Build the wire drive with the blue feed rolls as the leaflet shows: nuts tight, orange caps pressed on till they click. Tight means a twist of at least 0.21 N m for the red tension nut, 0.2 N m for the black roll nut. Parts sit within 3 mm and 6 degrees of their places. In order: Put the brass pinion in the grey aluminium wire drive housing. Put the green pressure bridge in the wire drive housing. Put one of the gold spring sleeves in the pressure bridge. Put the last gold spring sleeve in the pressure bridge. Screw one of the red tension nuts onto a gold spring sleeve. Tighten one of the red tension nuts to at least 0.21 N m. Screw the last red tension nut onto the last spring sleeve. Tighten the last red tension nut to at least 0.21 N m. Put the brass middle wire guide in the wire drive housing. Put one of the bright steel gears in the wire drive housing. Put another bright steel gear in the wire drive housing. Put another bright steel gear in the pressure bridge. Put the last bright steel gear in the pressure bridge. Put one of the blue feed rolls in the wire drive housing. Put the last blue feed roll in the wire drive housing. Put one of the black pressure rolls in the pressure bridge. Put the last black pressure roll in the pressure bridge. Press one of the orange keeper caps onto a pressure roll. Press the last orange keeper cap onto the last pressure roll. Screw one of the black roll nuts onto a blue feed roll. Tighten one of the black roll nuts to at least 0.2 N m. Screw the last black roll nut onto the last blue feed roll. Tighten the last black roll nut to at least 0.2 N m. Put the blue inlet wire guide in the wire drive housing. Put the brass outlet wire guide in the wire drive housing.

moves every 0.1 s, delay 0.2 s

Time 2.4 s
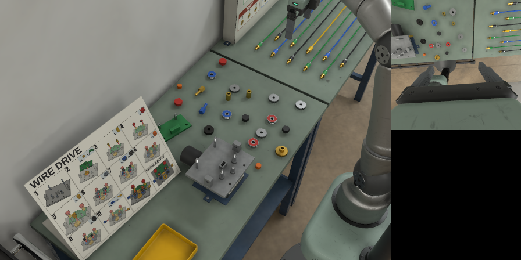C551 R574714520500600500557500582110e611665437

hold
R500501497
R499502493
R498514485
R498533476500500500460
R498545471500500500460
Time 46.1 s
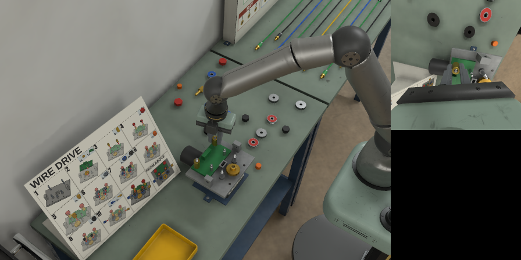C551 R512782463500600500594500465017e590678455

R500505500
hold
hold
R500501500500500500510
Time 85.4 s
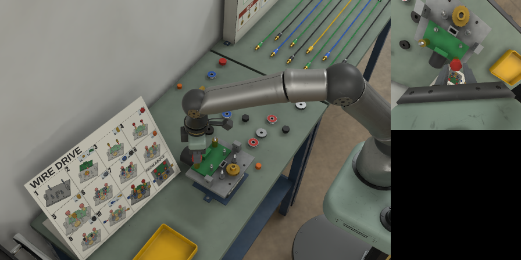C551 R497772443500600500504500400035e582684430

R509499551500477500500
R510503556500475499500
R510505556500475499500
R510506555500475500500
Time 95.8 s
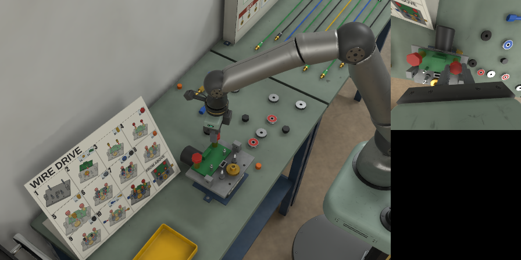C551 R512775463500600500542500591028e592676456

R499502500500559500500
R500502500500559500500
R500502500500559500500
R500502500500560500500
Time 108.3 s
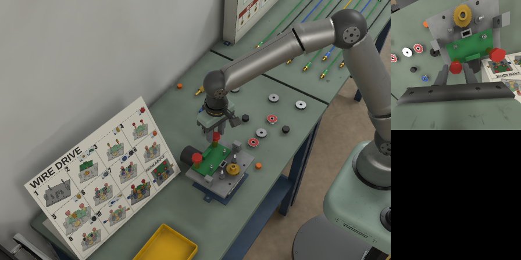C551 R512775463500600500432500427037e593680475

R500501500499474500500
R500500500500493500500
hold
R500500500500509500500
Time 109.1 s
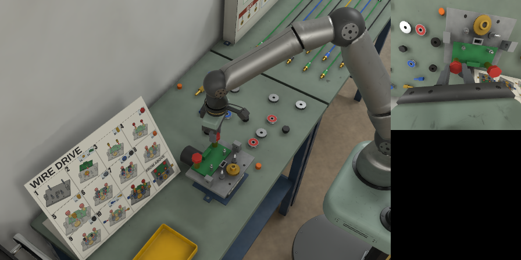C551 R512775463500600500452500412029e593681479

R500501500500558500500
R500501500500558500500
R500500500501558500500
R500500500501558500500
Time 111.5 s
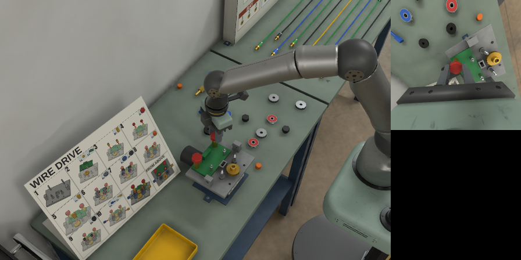C551 R512776463500600500538500407029e590677442

R500500500500526500500
hold
hold
hold
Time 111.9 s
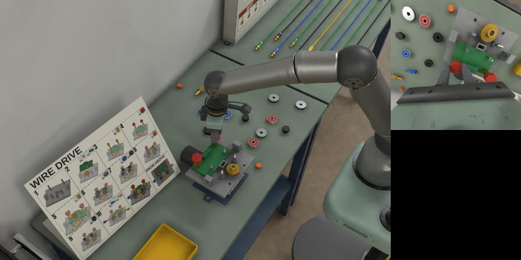C551 R512776463500600500482500402029e589678438

hold
hold
R500501500
hold
hold
R500501500500500500510
R500501500500500500508
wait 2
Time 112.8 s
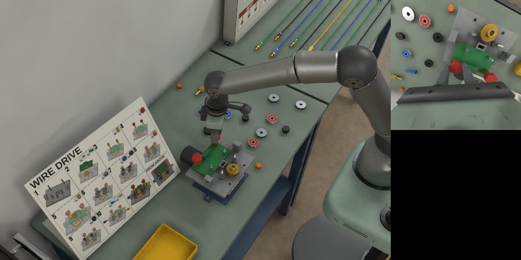C551 R512776463500600500483500402039e589678437

R500500500500491500500
R500500500500468500500
R500500500500449500500
R500500500500442500500
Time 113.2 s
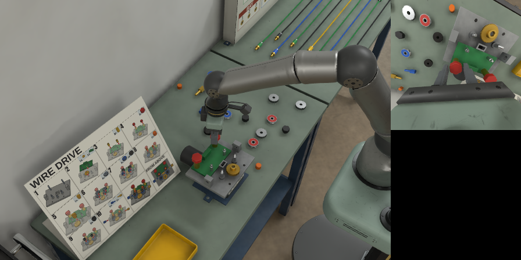C551 R512776463500600500488500401037e589678438

R500500500500442500500
R500500500500442500500
R500500500500442500500
R500500500500442500500
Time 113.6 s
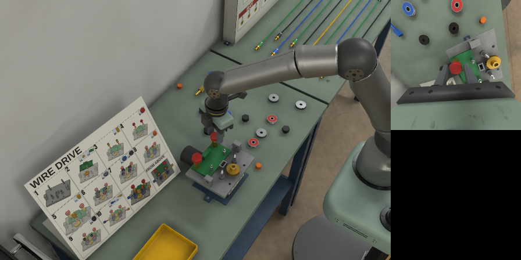C551 R512776463500600500565500424037e590677444

R500499500500442500500
R500499500500441500500
R500500500500442500500
R500501500500442500500
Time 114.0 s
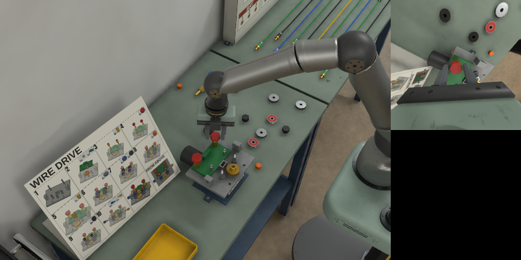C551 R512776463500600500600500504037e591676449

R500500500500442500500
R500500500500441500500
R500500500500442500500
R500500500500442500500
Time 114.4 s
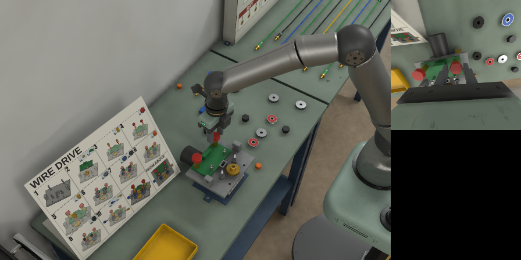C551 R512776463500600500559500581037e592676455

R500500500500442500500
R500500500501442500500
R500500500501442500500
R500501500500442499500
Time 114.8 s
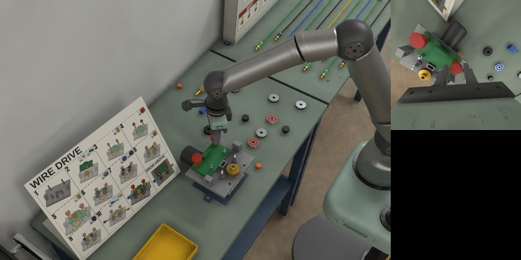C551 R512776463500600500474500596037e592677460

R500501500500442499500
R500500500500442500500
R501499500499441500500
R500500500499442500500
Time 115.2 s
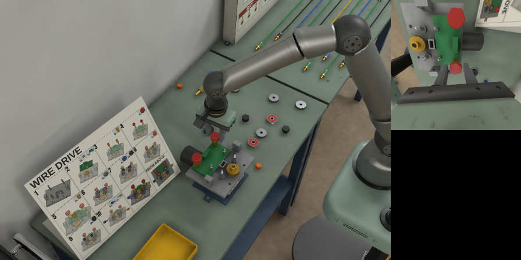C551 R511776463500600500408500540037e593678466

R500501500500442500500
R500500500500442500500
R500500500500442500500
R500500500500442500500
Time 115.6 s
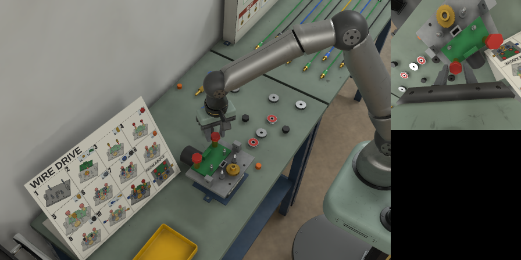C551 R512776463500600500412500453037e593679473

R500500500500451500463
R500501501499474500500
hold
R500500500500500500500
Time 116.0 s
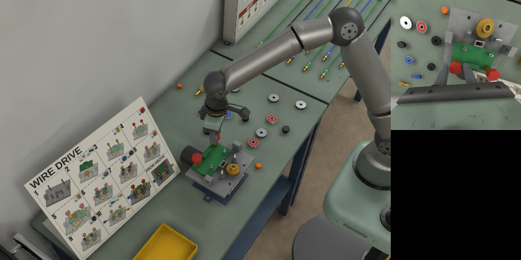C551 R512776463500600500476500403030e593682480

R500500500500509500500
R500501500500532500500
R500501500500551500500
R500501500500558500500
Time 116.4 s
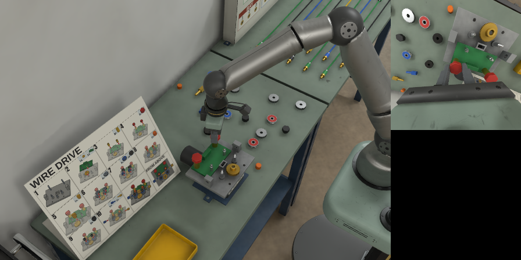C551 R512776463500600500477500403030e593682480

R500501500500558500500
R500501500501558500500
R500500500501558500500
R500500500500559500500
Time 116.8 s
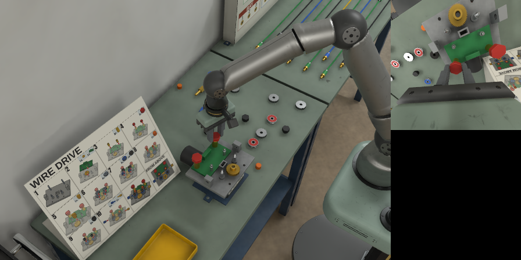C551 R512776463500600499413500452030e593679473

R500500500500559500500
R500500500500558500500
R500500500500558500500
R500500500500558500500
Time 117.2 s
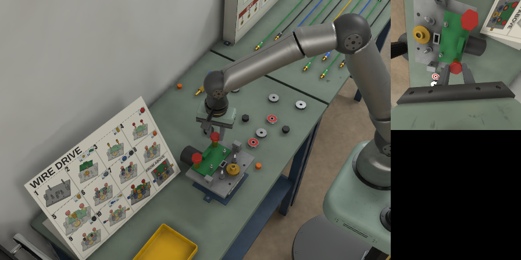C551 R512776463500600500408500539030e593678466

R500500500500558500500
R500500500500558500500
R500500500500558500500
R500500500500558500500
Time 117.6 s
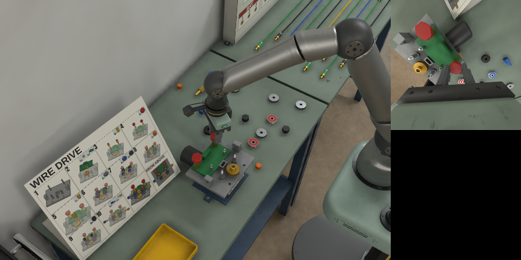C551 R512776463500600500472500596030e592676460

R500500500500559500500
R500500500500558500500
R500500500500558500500
R500500500500558500500
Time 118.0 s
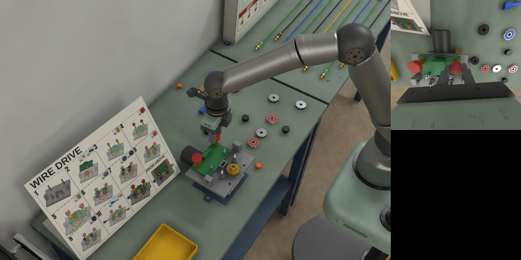C551 R512776463500600500558500581030e592676455

R500500500500558500500
R500500500500559500500
R500500500500559500500
R500500500500558500500
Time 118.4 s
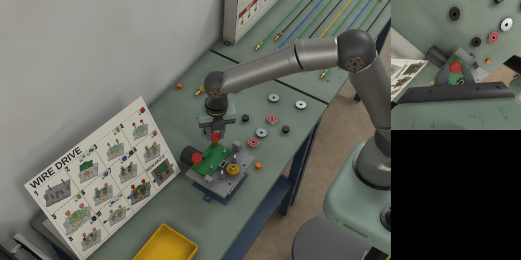C551 R512776463500600500600500506030e591676449

R500500500500558500500
R500500500500558500500
R500500500500559500500
R500500500500558500500
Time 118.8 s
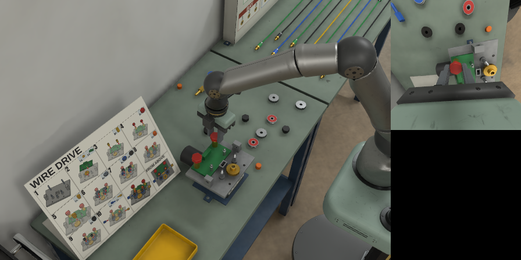C551 R512776463500600500567500426030e590677443

R499500500500549500500
R499500500500526500500
R499500500500507500500
hold
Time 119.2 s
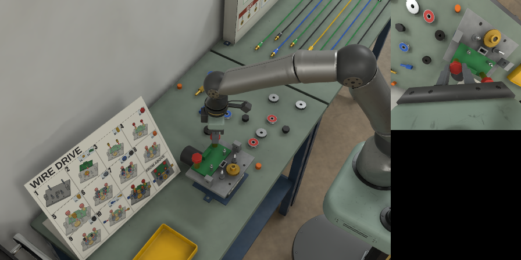C551 R512776463500600500489500401030e589678438

hold
R499500500500500500510
R499500500500500500508
R500500500
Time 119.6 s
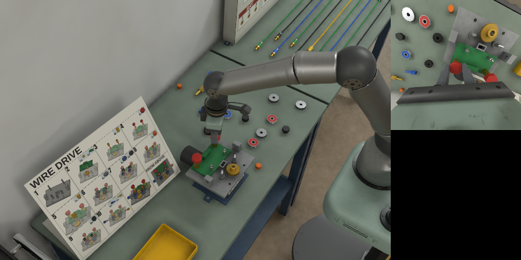C551 R512776463500600500482500402030e589678437

hold
R500500500500491500500
R500500500500471500500
R500500500500456500500
